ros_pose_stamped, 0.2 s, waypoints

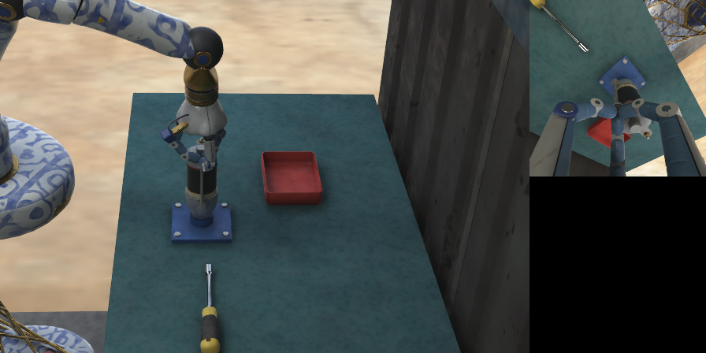R 510 93 181, -3 9 -100, -69 72 9, 5, tips 0 -10 132, 8 6 132, -9 5 132. Base. Camera 1089 -1169 1113, -28 77 -57, 93 36 4
pose: {position: {x: 0.5102, y: 0.0932, z: 0.1811}, orientation: {x: -0.373, y: 0.927, z: 0.047, w: 0.000}}
gripper: {position: 0.0046}
thumb: {thumb_x: 0.0000, thumb_y: -0.0105, thumb_z: 0.1316}
index: {index_x: 0.0083, index_y: 0.0056, index_z: 0.1320}
middle: {middle_x: -0.0091, middle_y: 0.0051, middle_z: 0.1325}
base: {forward: 0.0000, left: 0.0000, turn_left: 0.000}

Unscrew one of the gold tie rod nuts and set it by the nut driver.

pose: {position: {x: 0.5093, y: 0.0936, z: 0.1796}, orientation: {x: -0.593, y: 0.804, z: 0.049, w: 0.011}}
gripper: {position: 0.0000}
thumb: {thumb_x: 0.0000, thumb_y: -0.0037, thumb_z: 0.1274}
index: {index_x: -0.0035, index_y: 0.0000, index_z: 0.1226}
middle: {middle_x: 0.0008, middle_y: -0.0001, middle_z: 0.1252}
base: {forward: 0.0001, left: 0.0000, turn_left: 0.000}
